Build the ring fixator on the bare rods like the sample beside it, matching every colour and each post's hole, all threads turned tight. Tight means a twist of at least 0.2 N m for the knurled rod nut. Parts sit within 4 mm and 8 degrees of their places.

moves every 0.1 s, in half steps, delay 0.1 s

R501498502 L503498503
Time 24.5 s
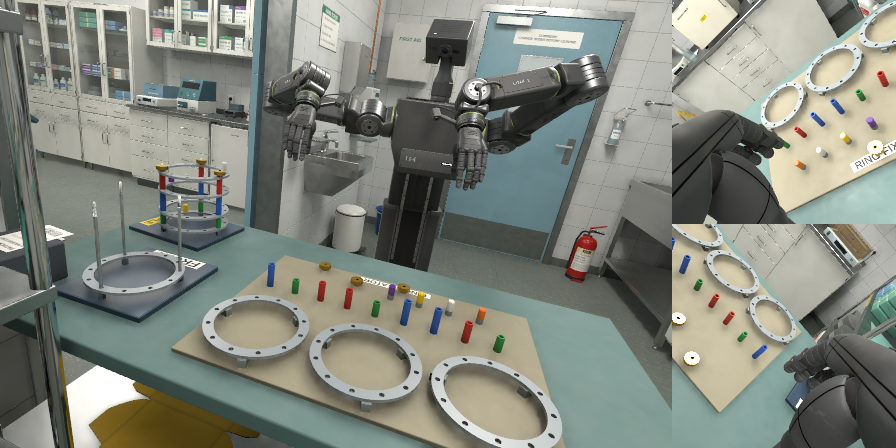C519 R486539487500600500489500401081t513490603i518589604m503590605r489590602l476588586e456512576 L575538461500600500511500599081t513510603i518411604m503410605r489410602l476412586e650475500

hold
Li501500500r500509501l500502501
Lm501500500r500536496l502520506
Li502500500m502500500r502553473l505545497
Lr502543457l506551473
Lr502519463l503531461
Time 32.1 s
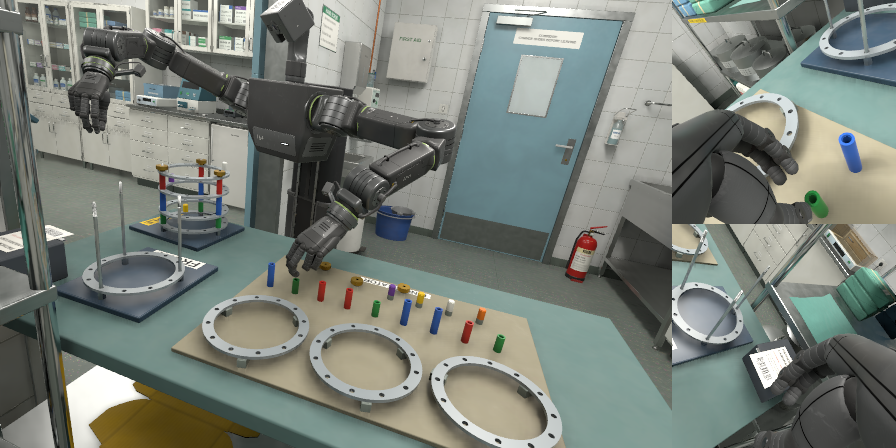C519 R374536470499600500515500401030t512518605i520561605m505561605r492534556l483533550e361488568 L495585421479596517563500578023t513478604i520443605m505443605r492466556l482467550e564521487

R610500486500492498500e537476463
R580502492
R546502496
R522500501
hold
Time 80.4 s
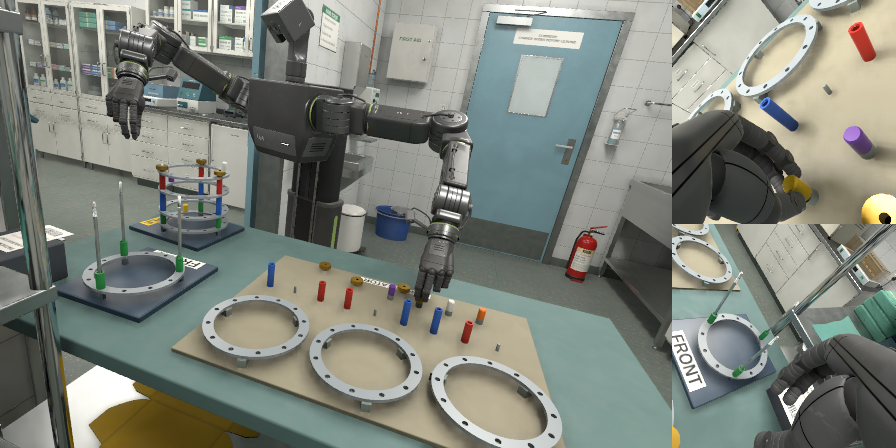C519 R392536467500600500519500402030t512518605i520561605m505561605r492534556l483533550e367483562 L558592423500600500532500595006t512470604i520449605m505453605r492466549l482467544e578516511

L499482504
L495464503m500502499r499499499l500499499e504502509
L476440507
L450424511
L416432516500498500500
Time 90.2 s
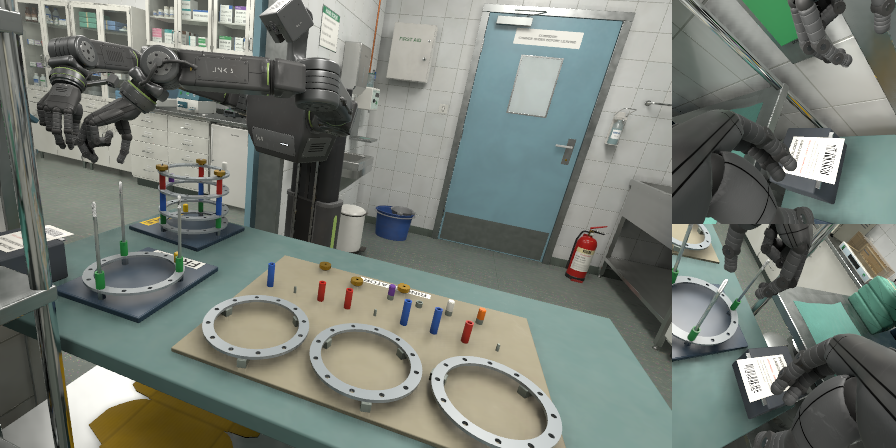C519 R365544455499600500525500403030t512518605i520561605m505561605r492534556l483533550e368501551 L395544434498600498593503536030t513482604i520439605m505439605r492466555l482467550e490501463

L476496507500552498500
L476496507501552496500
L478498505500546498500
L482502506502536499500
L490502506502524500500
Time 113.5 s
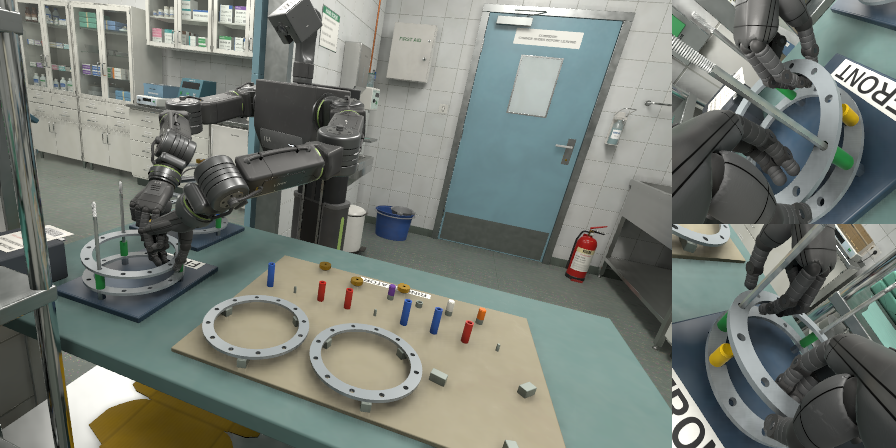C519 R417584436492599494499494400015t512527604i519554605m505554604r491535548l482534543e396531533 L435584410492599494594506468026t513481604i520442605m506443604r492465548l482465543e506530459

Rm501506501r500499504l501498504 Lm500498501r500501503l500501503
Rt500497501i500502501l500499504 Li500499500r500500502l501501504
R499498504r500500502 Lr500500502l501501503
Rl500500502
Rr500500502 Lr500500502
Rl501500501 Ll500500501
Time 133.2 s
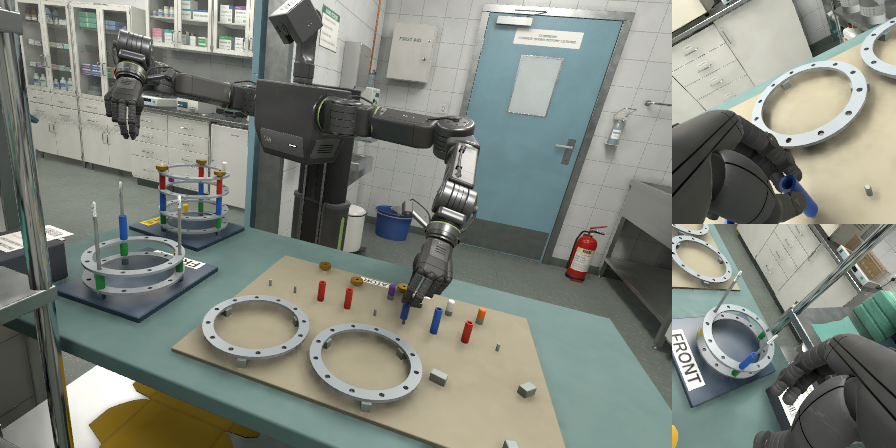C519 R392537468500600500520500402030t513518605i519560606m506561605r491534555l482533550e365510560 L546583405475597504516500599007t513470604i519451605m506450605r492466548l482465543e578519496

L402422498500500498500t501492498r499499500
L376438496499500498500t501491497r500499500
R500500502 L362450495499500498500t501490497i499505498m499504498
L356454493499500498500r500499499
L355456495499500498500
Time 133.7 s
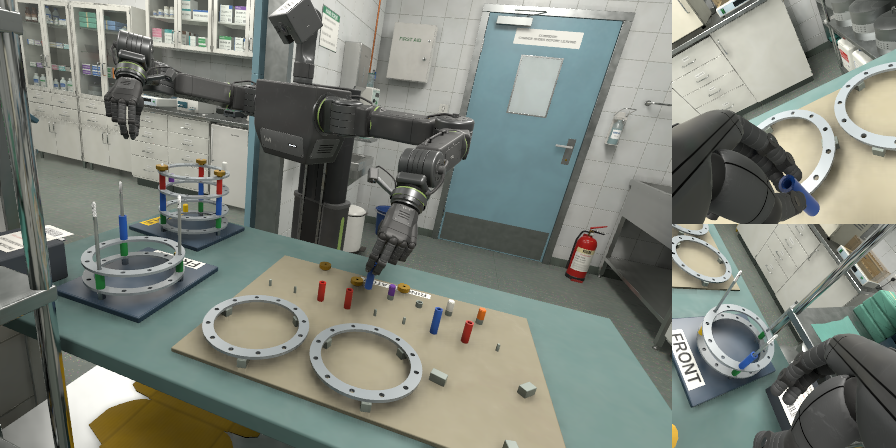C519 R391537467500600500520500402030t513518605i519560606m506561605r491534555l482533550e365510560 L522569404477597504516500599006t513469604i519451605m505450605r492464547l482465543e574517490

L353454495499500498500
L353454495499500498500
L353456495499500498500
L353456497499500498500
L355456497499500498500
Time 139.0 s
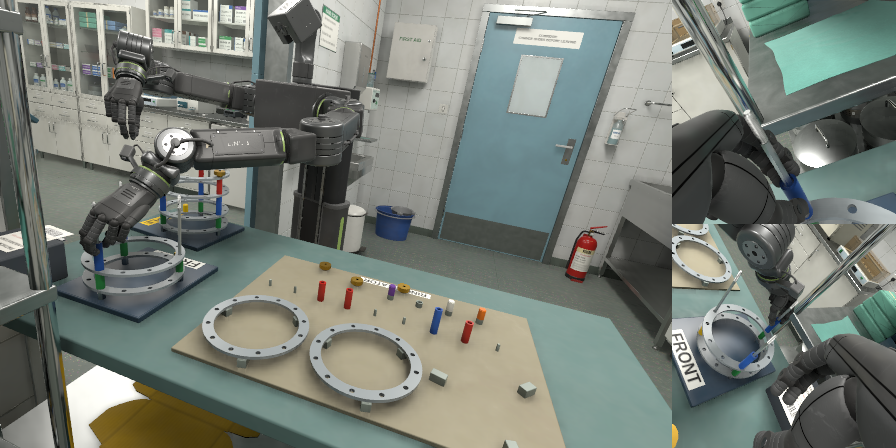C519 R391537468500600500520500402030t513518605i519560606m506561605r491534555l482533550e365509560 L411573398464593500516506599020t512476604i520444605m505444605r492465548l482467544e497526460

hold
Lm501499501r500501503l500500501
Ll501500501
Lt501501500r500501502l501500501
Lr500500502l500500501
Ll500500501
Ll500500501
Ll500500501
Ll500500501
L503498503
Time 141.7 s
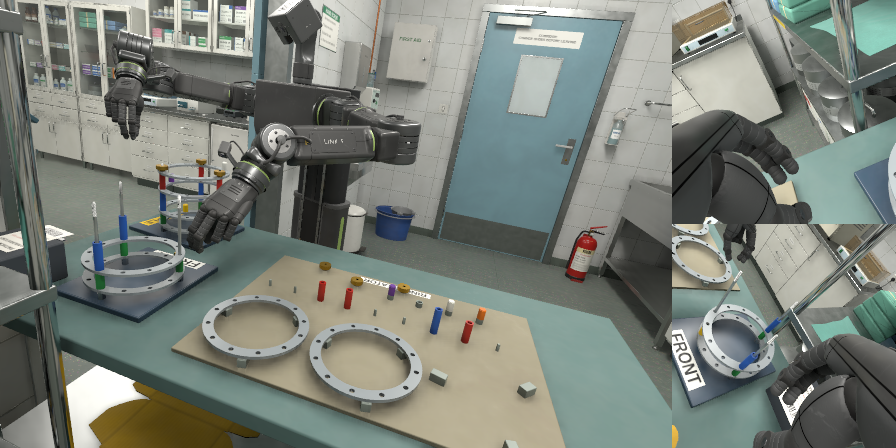C519 R392537467500600500520500402030t513518605i519560606m506561605r491534555l482533550e365509560 L461567398467594502521505598023t513478604i520443605m506442606r492466555l482467550e544521465

L646510507501506496500
L646510507501506496500
L647508505503506497500
L647508505503504497500
L646508507501504496500
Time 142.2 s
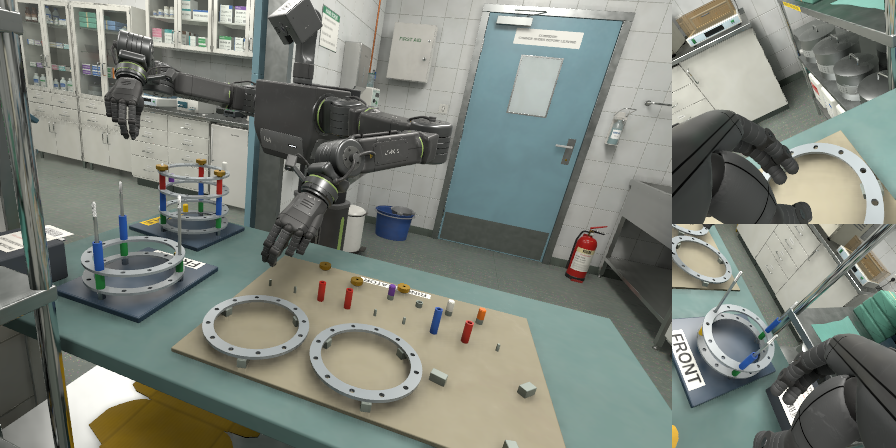C519 R392537468500600500520500402030t513518605i519560606m506561605r491534555l482533550e365509560 L487569399469595503524504597023t513478604i520443605m506442606r492466555l482467550e559520474

L646508507501504496500
L646508507501506496500
L647508505501506496500
L647508505501506496500
L647508505501504496500
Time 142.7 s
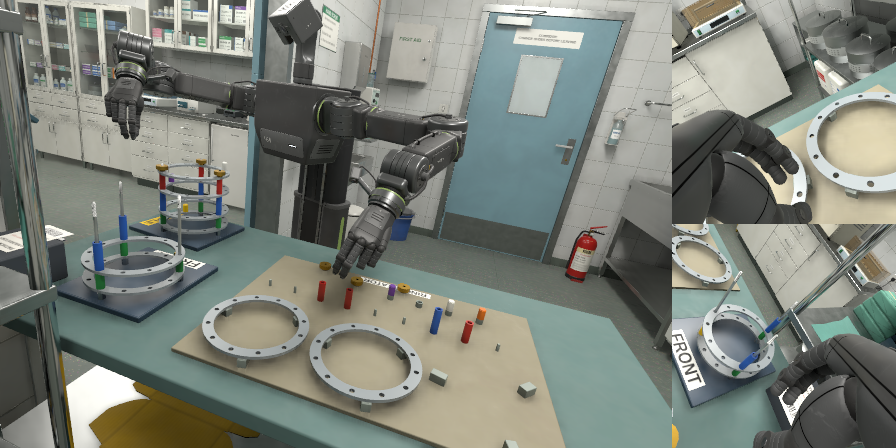C519 R392537468500600500520500402030t513518605i519560606m506561605r491534555l482533550e365509560 L520571399471596506527502596023t513478604i520443605m506442606r492466555l482467550e572517487

L644508507501504496500
L644508507501506496500
L642510506501506496500
L632520506
L614532506499504496500
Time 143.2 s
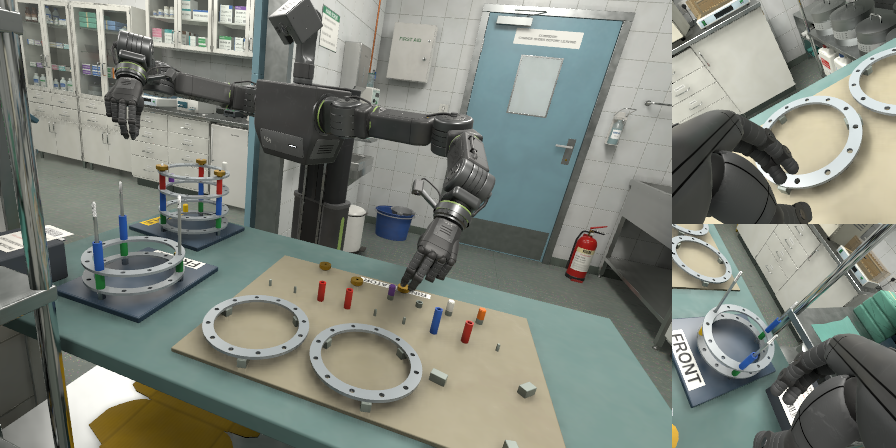C519 R392537468500600500520500402030t513518605i519560606m506561605r491534555l482533550e365509560 L549574400474596508531501595023t513478604i520443605m506442606r492466555l482467550e575517491

L579542506
L544544504
L518532502
hold
hold
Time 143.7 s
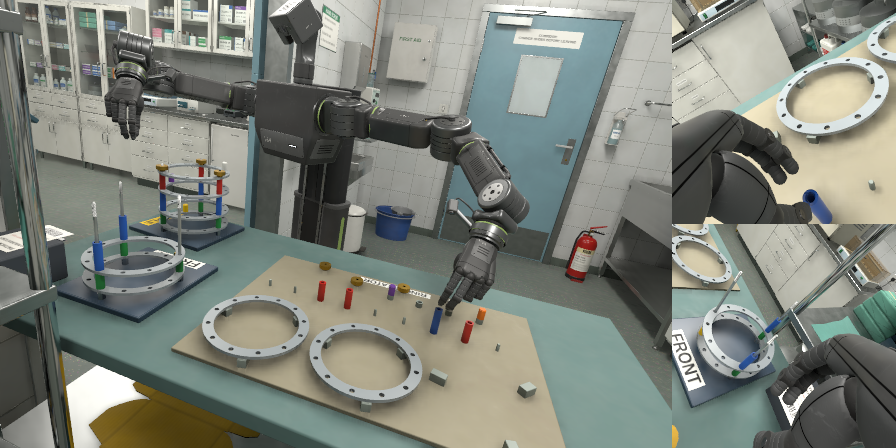C519 R392537467500600500520500402030t513518605i519560606m506561605r491534555l482533550e365509560 L562581400475596508532501595023t513478604i520443605m506442606r492466555l482467550e574518489

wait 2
L499498504
hold
L495504505
L488514507502500500500
L486522509
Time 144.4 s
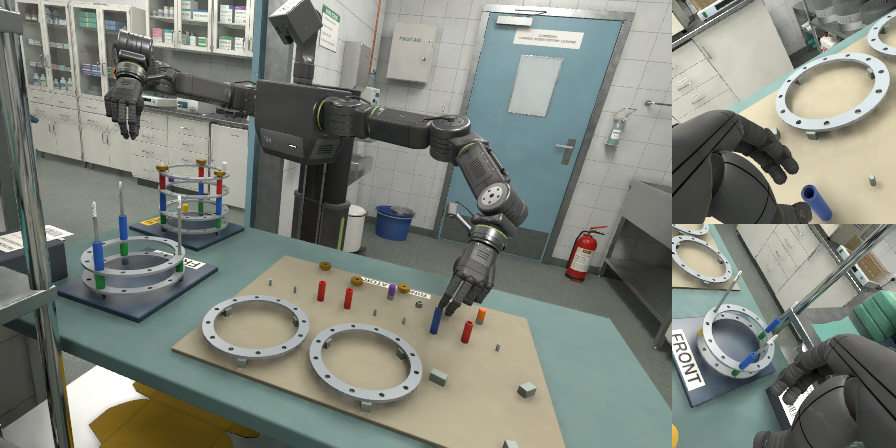C519 R392537468500600500520500402030t513518605i519560606m506561605r491534555l482533550e365509560 L562582401475597508532501595023t513478604i520443605m506442606r492466555l482467550e574518489

L488526507
L493524504
L497520503
hold
L499506504
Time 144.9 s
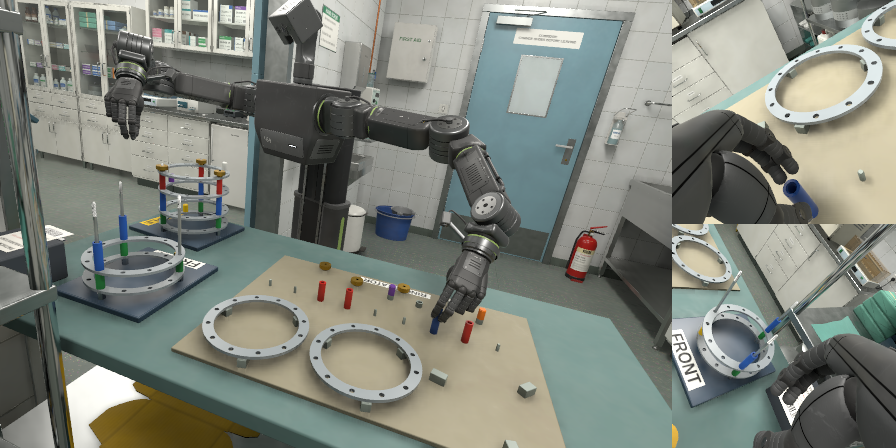C519 R392537467500600500520500402030t513518605i519560606m506561605r491534555l482533550e365509560 L560588401475596509532500595023t513478604i520443605m506442606r492466555l482467550e573519488

hold
hold
Lt500496501i500505500m500506500
Lt500491501
Lt500496500i500505500m500506500
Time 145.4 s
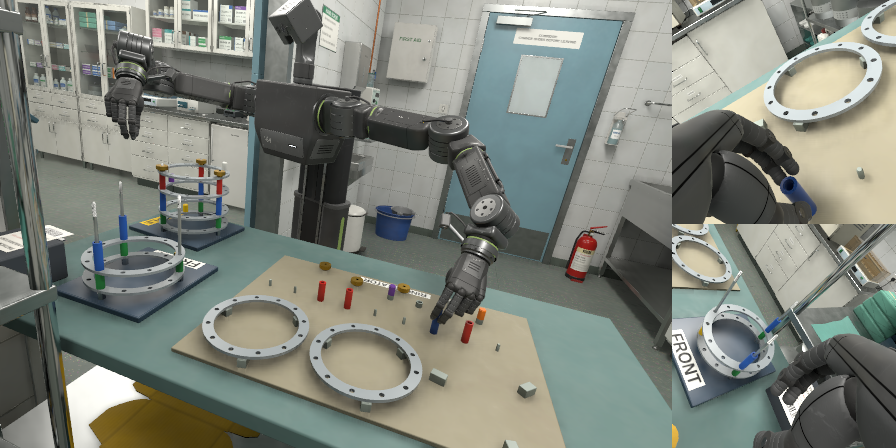C519 R392537468500600500520500402030t513518605i519560606m506561605r491534555l482533550e365509560 L560588401475596509532500595019t513477605i520445605m506445606r492466555l482467550e573519488

Lt500495500i500505500m500505500
Lt500496499i500502500m500503499
Lt500491497i499503499m500504498r500499498l500500498
Lt501487495i499505498m499505497r500500497
Ll500500498
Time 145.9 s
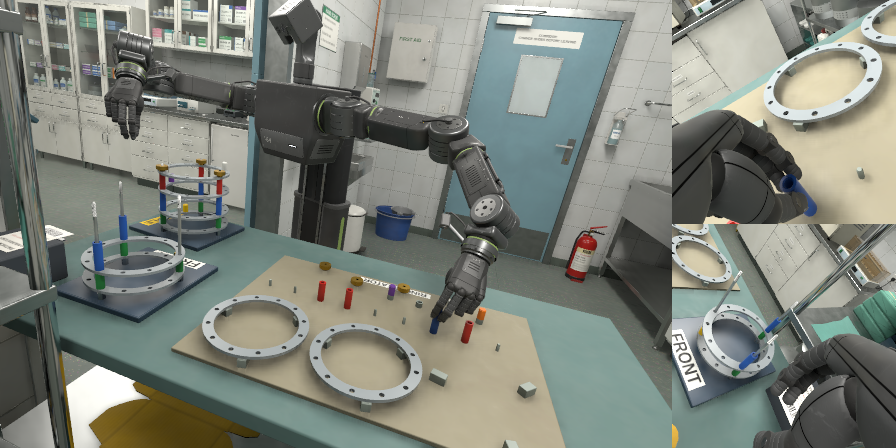C519 R392537468500600500520500402030t513518605i519560606m506561605r491534555l482533550e365509560 L560588401475596509532500595007t513470604i520449605m505450605r492466554l482467549e573519488

Li499506498m500506498r500500498l501500498
Lt500491497i499506498r500500498
Lm500506497r500500498l500500498
hold
Lr500500498l500500498
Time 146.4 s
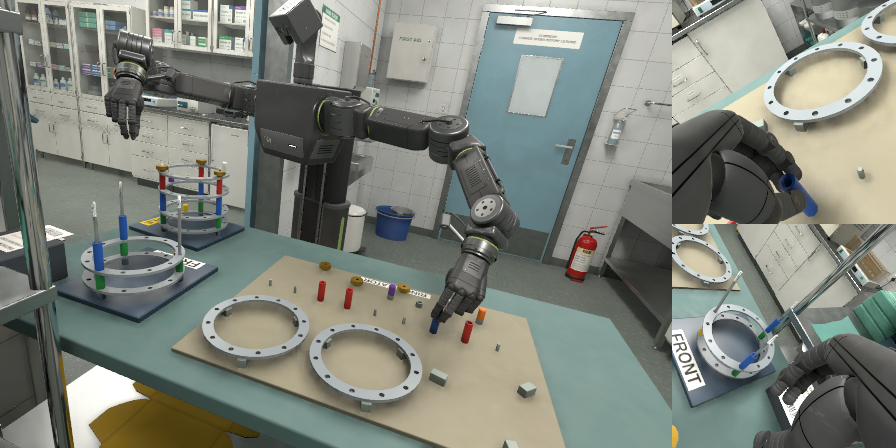C519 R392537467500600500520500402030t513518605i519560606m506561605r491534555l482533550e365509560 L560588401475596509532500595006t513469604i520450605m505450605r492467551l482467546e573519488

hold
Lr500500498l500499498
hold
hold
Lr500499499l500499499
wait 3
L497482503t499490497r499499499
L495462503
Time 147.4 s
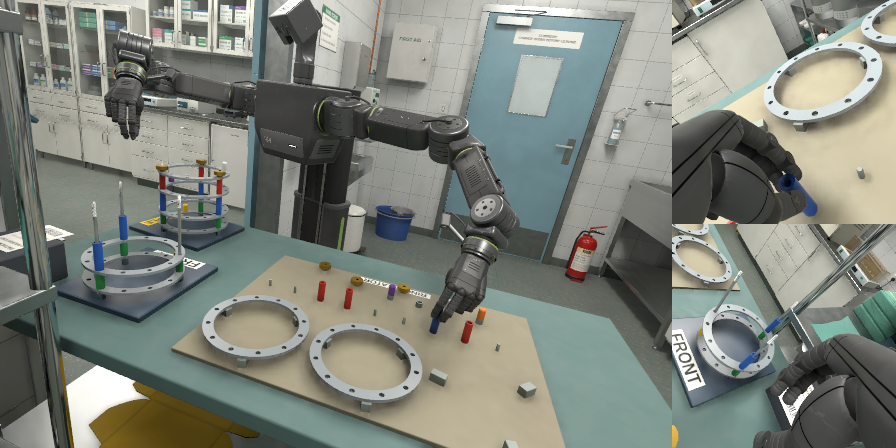C519 R392537467500600500520500402030t513518605i519560606m506561605r491534555l482533550e365509560 L560588401475596509532500595007t513469604i520450605m505450605r492465547l482465543e573519488

L482434506500502498500
Re501500496 L461414509499504498500e519492525
L429416514499506498500
L399428518499508498500
L380442522499510498500
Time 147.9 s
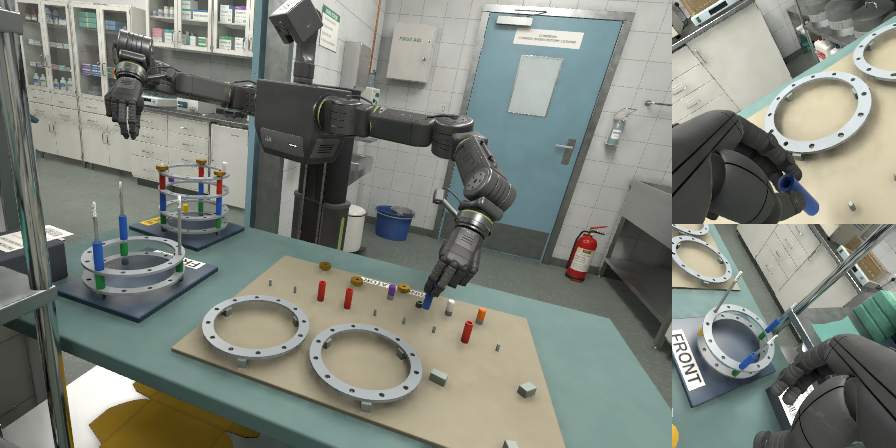C519 R392537468500600500520500402030t513518605i519560606m506561605r491534555l482533550e365509560 L553575402477597509534500594006t513469604i520450605m505450605r491465547l482465543e576517492

L369450523499510498500
L365454524499510498500
L365454524498512500500
L365456524498512500500
L365456524498512500500
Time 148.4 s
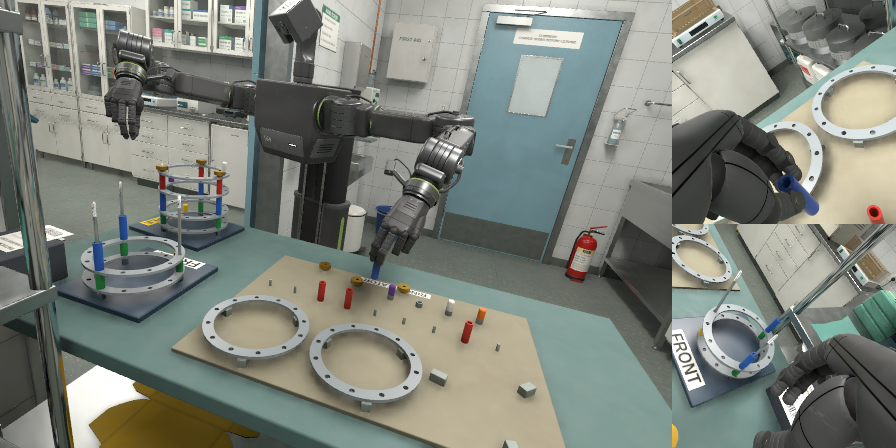C519 R392537468500600500520500402030t513518605i519560606m506561605r491534555l482533550e365509560 L524565407480597510542500591006t513469604i520450605m505450605r491465547l482465543e575516491

L365456524499510498500
L365456524499510498500
L365456524499512498500
L365456524498512500500
L365456524498512500500
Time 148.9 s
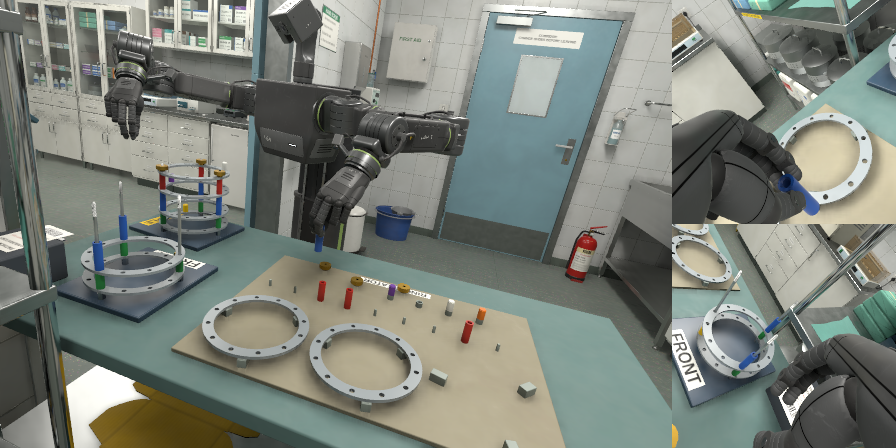C519 R392537467500600500520500402030t513518605i519560606m506561605r491534555l482533550e365509560 L497557411482598510549500587006t513469604i520450605m505450605r491465547l482465543e568516482

L365456524499510498500
L365456524499510498500
L365454524497510497500
Re502502499 L365454524497510497500e411494440
L365456526499512498500
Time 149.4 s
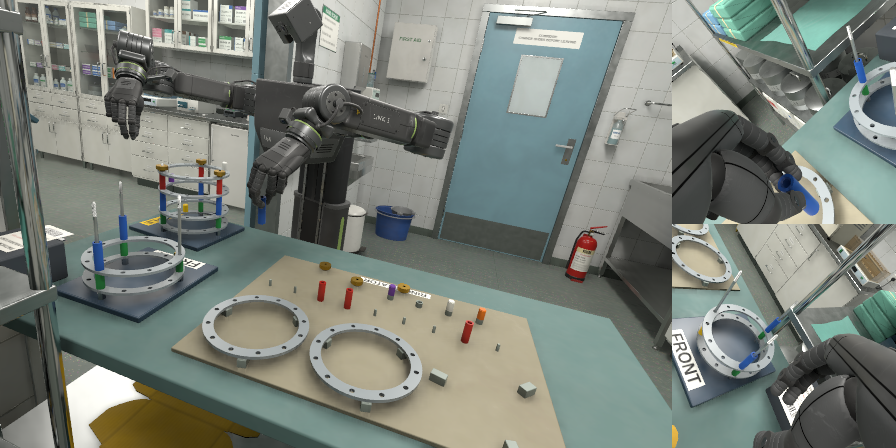C519 R392537467500600500520500402030t513518605i519560606m506561605r491534555l482533550e365509560 L470548415485598510555500584006t513469604i520450605m505450605r491465547l482465543e553517470

L365456524499512498500
L365456524499512498500
L369458525497510497500
L375462524496510499500
L405482519
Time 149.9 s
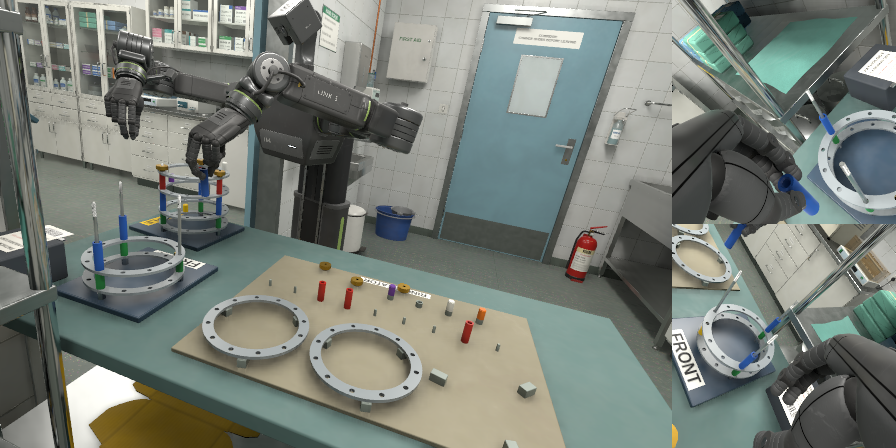C519 R391537467500600500520500402030t513518605i519560606m506561605r491534555l482533550e365509560 L446541418488599511561499580006t513469604i520450605m505450605r491465547l482465543e536515462

L439504515
L472512508
L490510506
hold
hold
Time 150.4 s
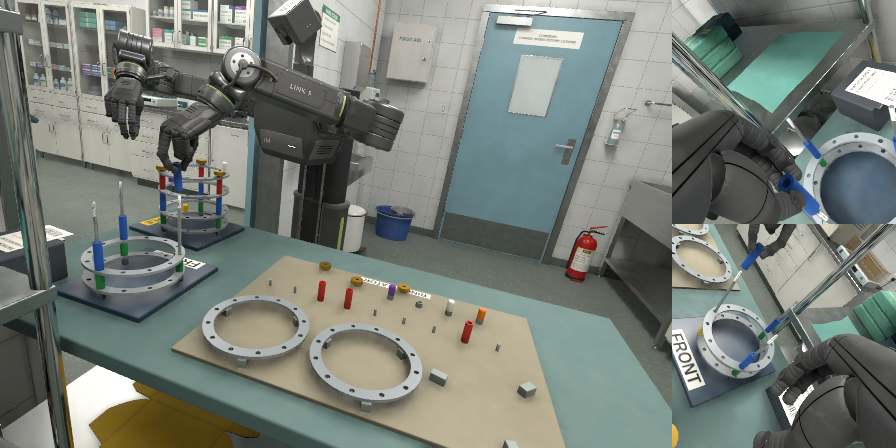C519 R392537468500600500520500402030t513518605i519560606m506561605r491534555l482533550e365509560 L436541420488599510562500578006t513469604i520450605m505450605r491465547l482465543e525514459

hold
hold
L503502505496502507500
L507504506491502512500
L509508506
L505508505494500507500
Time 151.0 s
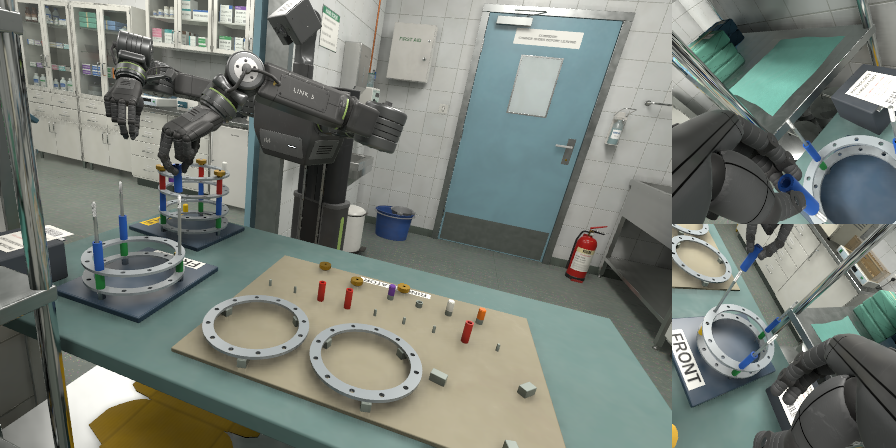C519 R392537468500600500520500402030t513518605i519560606m506561605r491534555l482533550e365509560 L436542420483598507563505578006t513469604i520450605m505450605r491465547l482465543e529516460

L503514505
L499520504501500502500
L501530502506500508500
L502540500512500517500
L504560499517502522500
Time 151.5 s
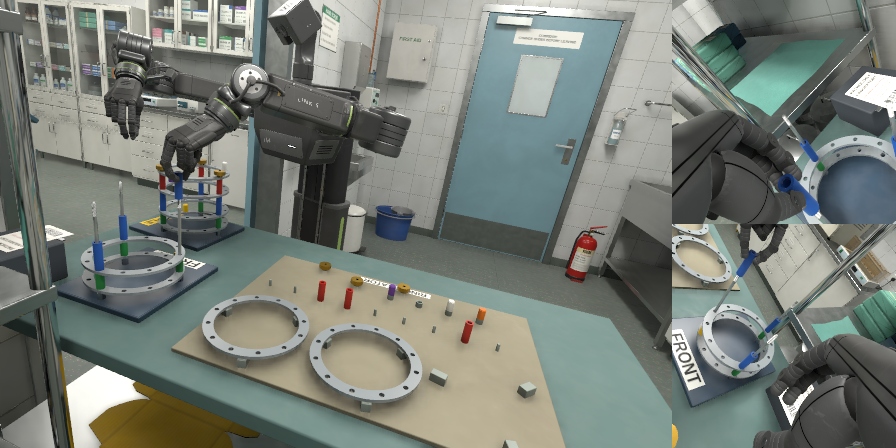C519 R391537468500600500520500402030t513518605i519560606m506561605r491534555l482533550e365509560 L436547421479597509563506578006t513469604i520450605m505450605r491465547l482465543e531519460

L506578499519502525500e521534507
L504592501t501490497i499506498m500505499r500499500e517536508
L501596502508500510500e509534506
L501590504e498528501
L499576504
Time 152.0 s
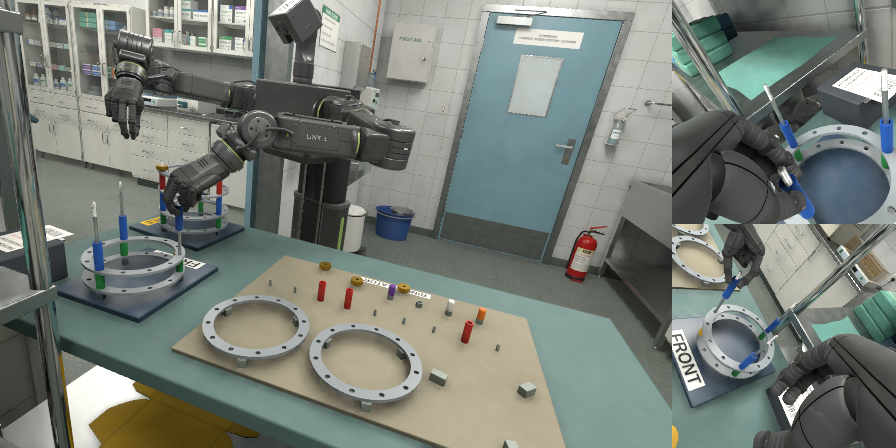C519 R392537468500600500520500402030t513518605i519560606m506561605r491534555l482533550e365509560 L437564420468593518563507578006t513469604i520451605m505450606r491464547l482465543e534525462

L501556504
L501540504
L501526504
L499516504
hold
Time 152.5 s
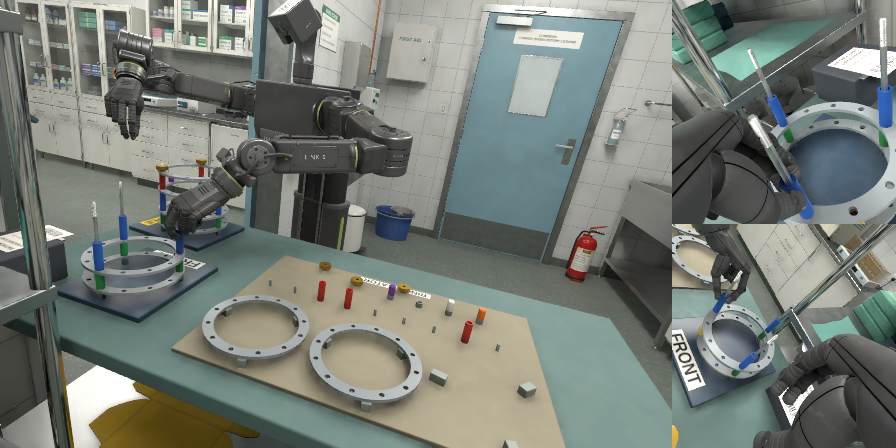C519 R392537467500600500520500402030t513518605i519560606m506561605r491534555l482533550e365509560 L437573420468593518562506578006t513469604i520451605m505450606r491464547l482465543e534528462

Lt501493497i499505498m500504498
Lt500497499i500502499m500501499
Lt500501500i500499500m500499500
Lt500501500i500498500m500498500
Lt500502500i500498500m500498500
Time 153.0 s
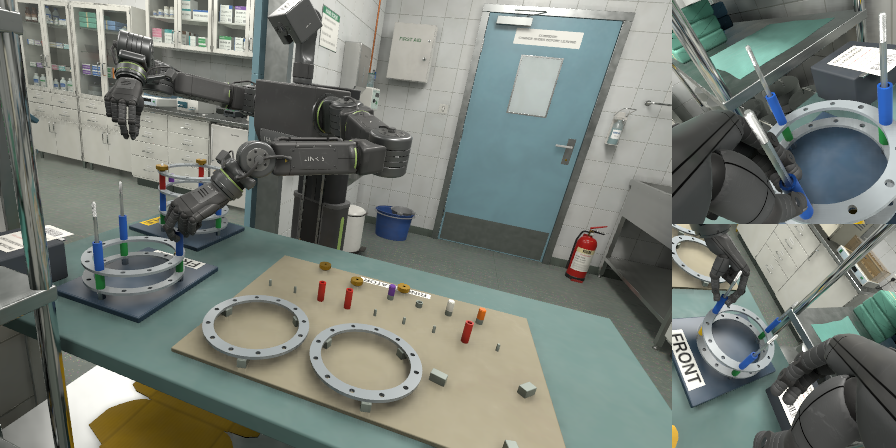C519 R392537468500600500520500402030t513518605i519560606m506561605r491534555l482533550e365509560 L437573420468593518562507578009t513471604i520449605m505449605r491464547l482465543e534528462

Lt500502500i500498500m500497500
Lt500506500i500495500m500494500r500501501l500500501
Lt500506500i500495500r500502503l500500502
Lr500501505l500501502
Ll501502505
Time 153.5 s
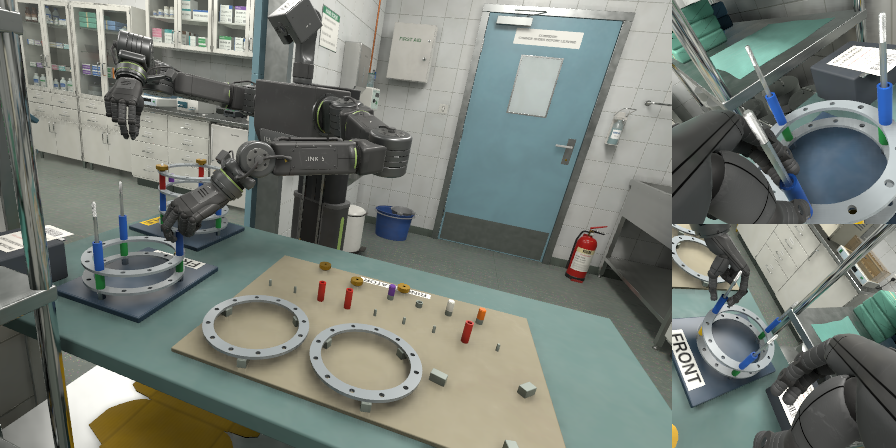C519 R392537468500600500520500402030t513518605i519560606m506561605r491534555l482533550e365509560 L436573420468593518562506578022t513477604i520443605m505443605r491466550l481465545e534528462

Lr500500502l500501503
Lr500500502l500500502
Ll500500501
Lr500500502l500500501
Lr500500502l500500501
hold
Ll501500501
L504490499
L510478494
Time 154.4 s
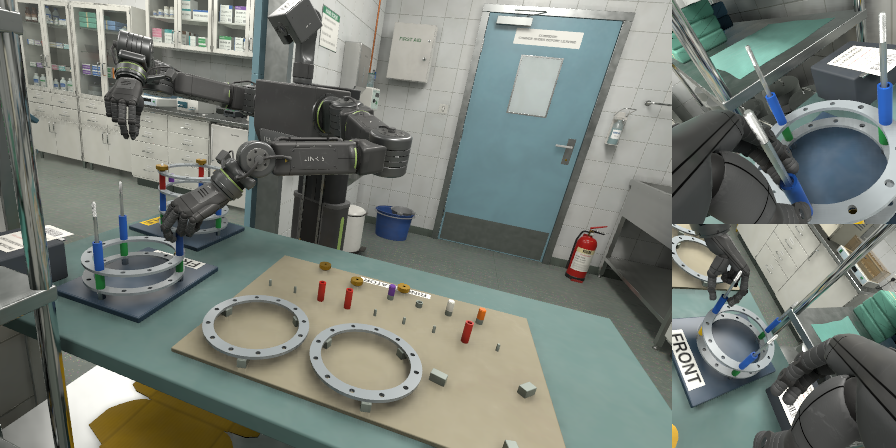C519 R392537468500600500520500402030t513518605i519560606m506561605r491534555l482533550e365509560 L437573420468593518562506578023t513478604i520443605m505443605r491466555l482467549e534528462

L530460486l500501501
L560444481499500498500
L593448480497498495500
L618468486496496493500
L635490492496496491500
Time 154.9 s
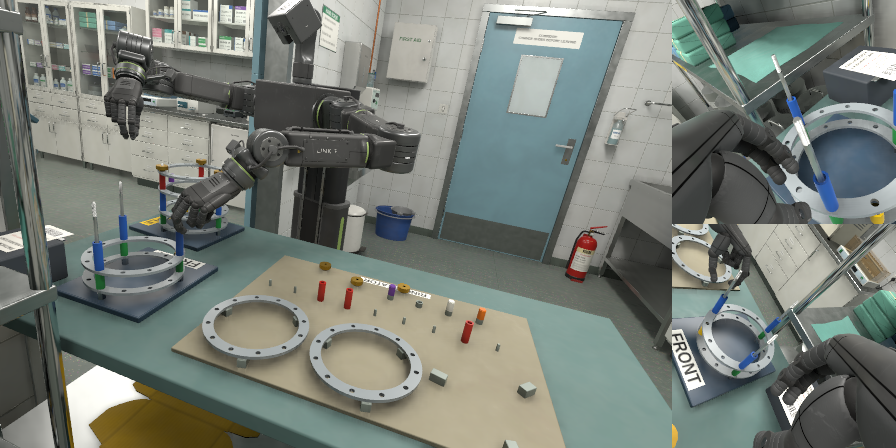C519 R391537467500600500520500402030t513518605i519560606m506561605r491534555l482533550e365509560 L447566417469594517562506578023t513478604i520443605m505442605r491466555l482468550e543524465

L642504498496496491500
L644510500496496489500
L646512501496494489500
L646512501496494489500
L646512501496494489500
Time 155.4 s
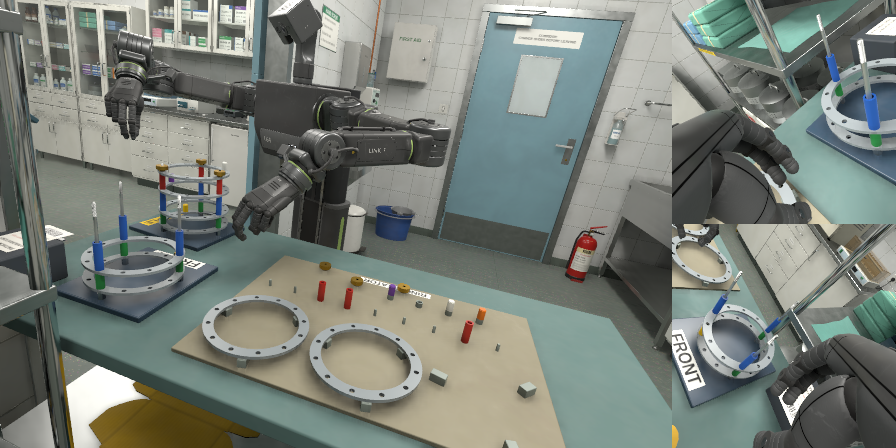C519 R392537467500600500520500402030t513518605i519560606m506561605r491534555l482533550e365509560 L476567416475596513560505580023t513478604i520443605m505442605r491466555l482468550e562520476

L646512501496496489500
L646512501496496489500
L646512501496496489500
L646512499496494491500
L646512499494494490500e540482557
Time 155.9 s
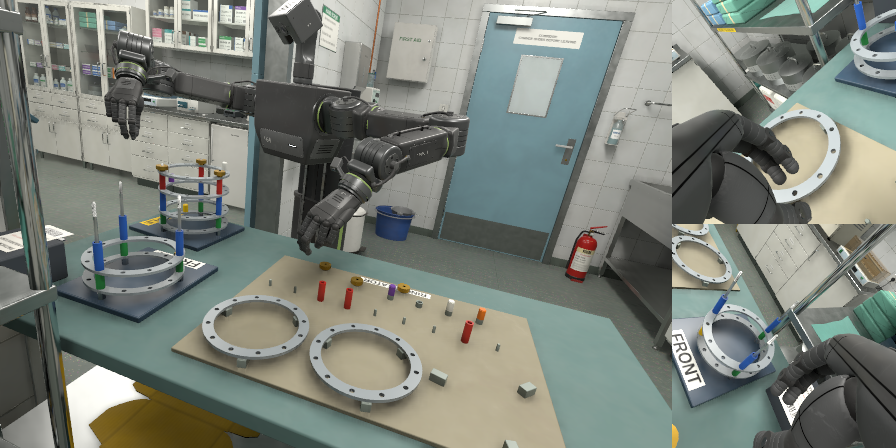C519 R392537468500600500520500402030t513518605i519560606m506561605r491534555l482533550e365509560 L505570415481598509557503582023t513478604i520443605m505442605r491466555l482468550e573515489

L646512499494494490500e535488553
L646512501494494488500
L646514501496494489500
L646514501496494489500
L646514501496494489500
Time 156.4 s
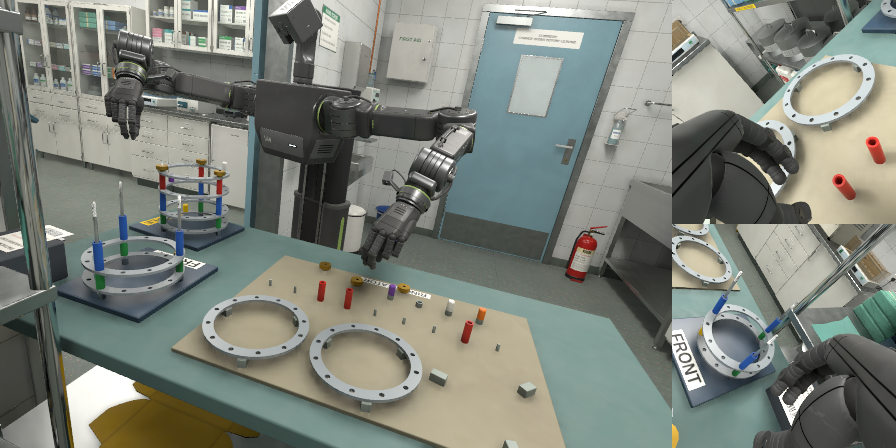C519 R392537468500600500520500402030t513518605i519560606m506561605r491534555l482533550e365509560 L535573414488599505554502584023t513478604i520443605m505442605r491466555l482468550e580512499

L646512501496494489500
L646512501494496488500
L646512501494496488500
L646512499494496488500
L637518501496494489500
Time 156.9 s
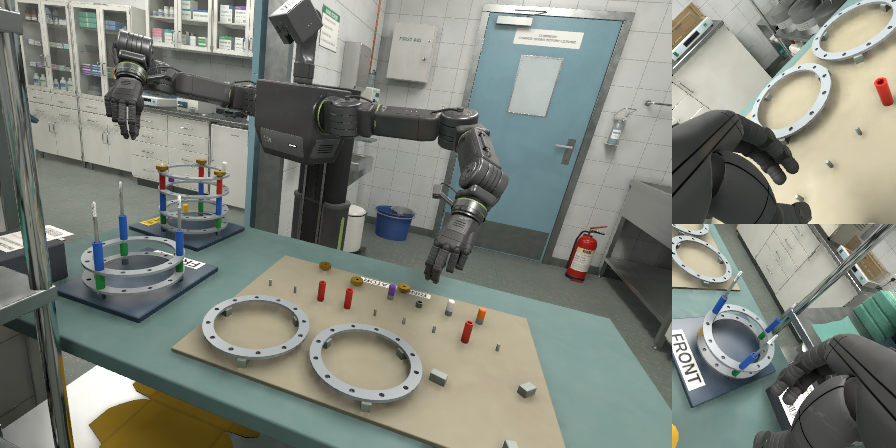C519 R392537468500600500520500402030t513518605i519560606m506561605r491534555l482533550e365509560 L565576414494600502551501586023t513478604i520443605m505442605r491466555l482468550e582514503

L625530500496494491500
L596540502
L559546501497498493500
L529540500
hold
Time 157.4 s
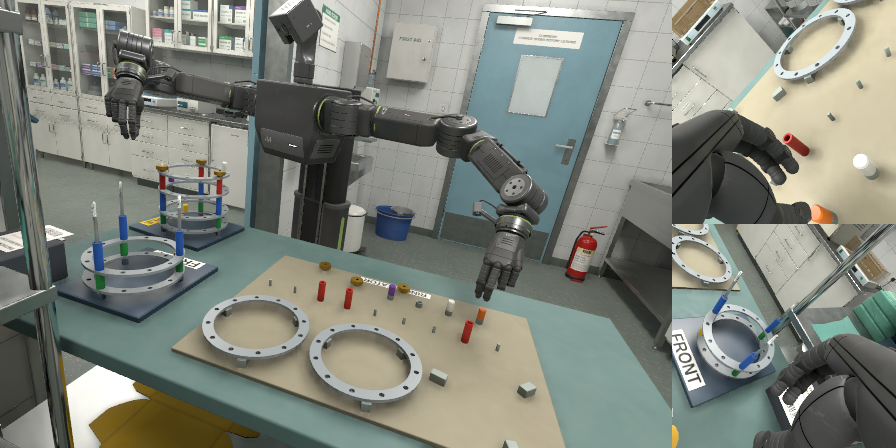C519 R392537467500600500520500402030t513518605i519560606m506561605r491534555l482533550e365509560 L585583413499600500549500587023t513478604i520443605m505442605r491466555l482468550e581518501

L503510503
hold
hold
hold
L497510505
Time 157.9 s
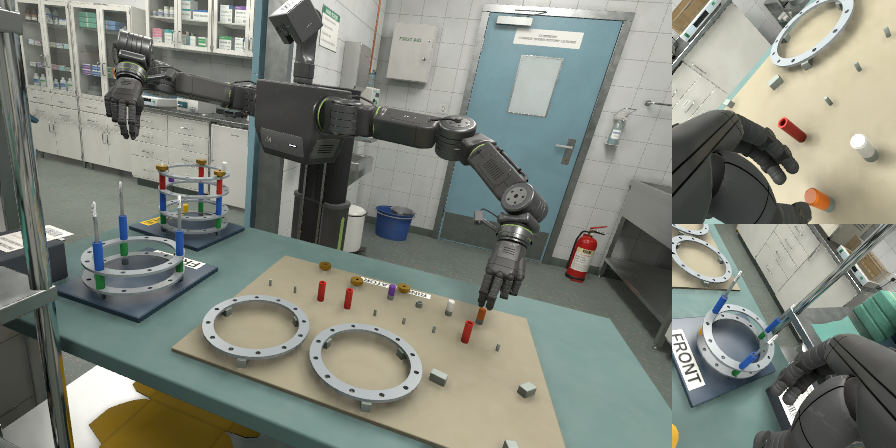C519 R392537468500600500520500402030t513518605i519560606m506561605r491534555l482533550e365509560 L586586413500600500549500587023t513478604i520443605m505442605r491466555l482468550e580519500

L496522507
L497530505
L499528504500498502500
L499522504
L499516504
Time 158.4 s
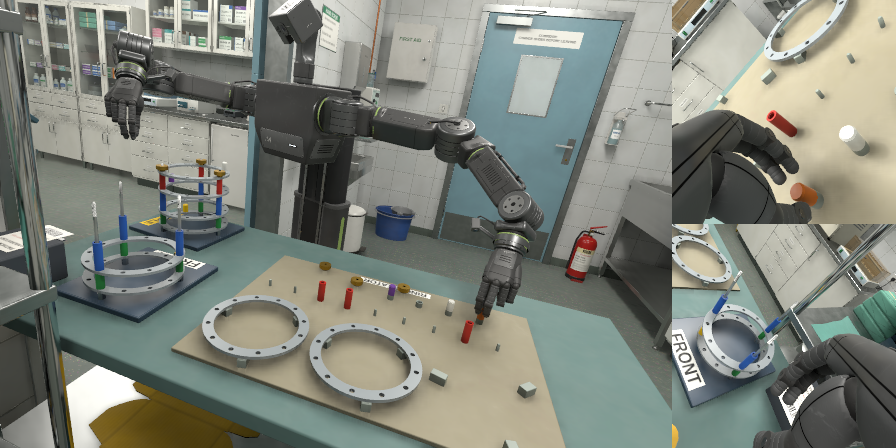C519 R392537467500600500520500402030t513518605i519560606m506561605r491534555l482533550e365509560 L586590414500600500548500588023t513478604i520443605m505442605r491466555l482468550e580520499

hold
hold
hold
L500498502t500498500i500502500m500503500
Lt500496500i500504500m500505500
Lt500496500i500504500m500505500
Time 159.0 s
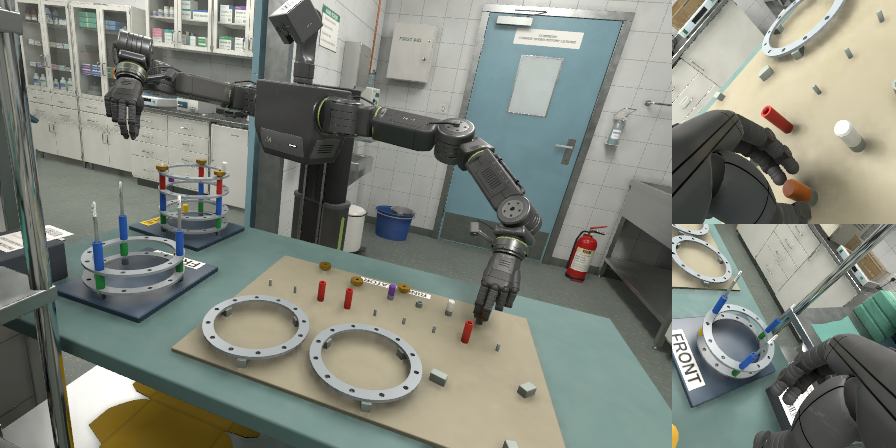C519 R392537468500600500520500402030t513518605i519560606m506561605r491534555l482533550e365509560 L586592414499600500548500588019t513476604i520445605m505445605r491466555l482468550e580521499

Lt500496500i500504500m500505500
L499498504t500496500i500504500m500505500
Lt500496500i500504500
Lt500499500i499500500m500501499
Lt500495498i499502499m500503498l501500499
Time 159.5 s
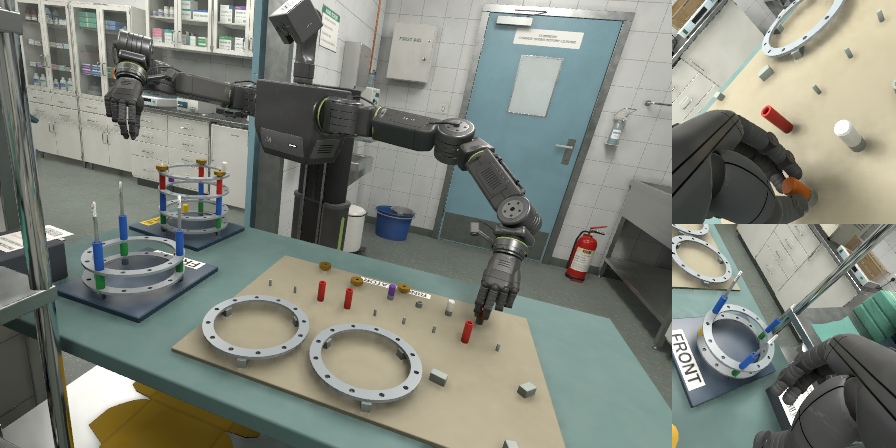C519 R392537468500600500520500402030t513518605i519560606m506561605r491534555l482533550e365509560 L586592414499600500548500588009t513472605i520450605m505451606r491466555l482468550e580521499

Lt501490497i499504499m500504498r500500497l501500498
Lt501489496i499505498m500505498
Li499506498l501500498
Lr500500498l501500498
Lr500500498
